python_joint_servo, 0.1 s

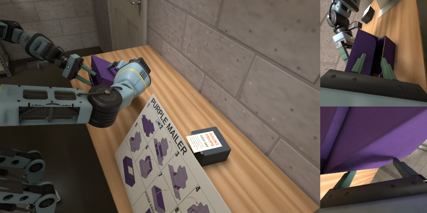R joints 94 19 -81 61 -56 55 -17, 592 24 103, -7 82 -57, -60 43 68, 107. L joints 71 50 -77 125 20 -29 -28, 460 49 112, 53 -74 -42, -53 9 -84, 44. Torso joints 428. Base. Camera 214 -766 677, 47 57 -67, 80 -60 6
right.servo_j([1.635, 0.323, -1.415, 1.069, -0.976, 0.960, -0.297])
right.gripper.move(0.107)
left.servo_j([1.241, 0.868, -1.342, 2.187, 0.349, -0.513, -0.480])
left.gripper.move(0.044)
torso.move(0.428)
base.move(0.000, 0.000, 0.000)

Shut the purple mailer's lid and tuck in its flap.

right.servo_j([1.635, 0.328, -1.424, 1.087, -0.989, 0.944, -0.289])
left.servo_j([1.259, 0.866, -1.352, 2.181, 0.370, -0.520, -0.486])
